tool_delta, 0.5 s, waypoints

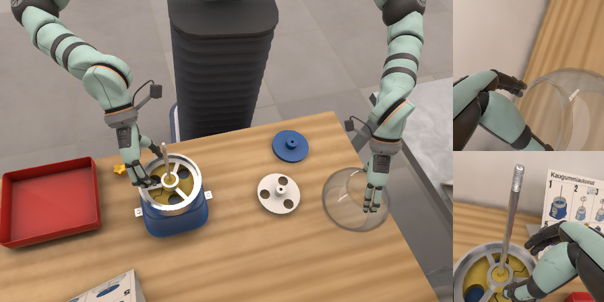R -106 618 307, 49 87 -7, -14 0 -99, 56, tips 12 5 105, 18 74 105, 4 73 105. L 398 688 304, 19 98 -7, 18 3 98, 81, tips 13 17 100, 18 -93 103, 3 -90 105. Camera 825, 7 86 50, 100 -8 0

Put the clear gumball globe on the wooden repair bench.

R500500553500500500487t500506500i500492500m500492500 L501500501500500499500t500504498i500497498m500497498
